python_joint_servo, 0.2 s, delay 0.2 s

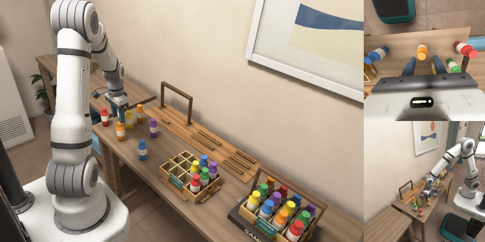R joints -44 22 118 0 40 43, 389 315 121, 1 0 -100, -1 100 0, 46. Torso joints 512. Base. Camera -86 -542 793, 58 57 -58, 73 -69 6
arm.servo_j([-0.765, 0.388, 2.051, -0.004, 0.697, 0.756])
arm.gripper.move(0.046)
torso.move(0.512)
base.move(0.000, 0.000, 0.000)

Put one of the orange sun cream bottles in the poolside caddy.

arm.servo_j([-0.755, 0.434, 2.087, -0.004, 0.615, 0.746])
